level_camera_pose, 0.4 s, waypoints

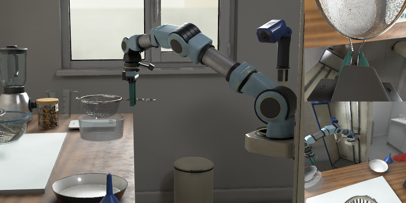R -85 362 2135, 1 100 1, 16 -1 99, 25. Camera 1267, 0 17 99, 100 1 0
R479591784501600501516499599025

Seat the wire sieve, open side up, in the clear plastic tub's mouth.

R479604783501600501516499599000
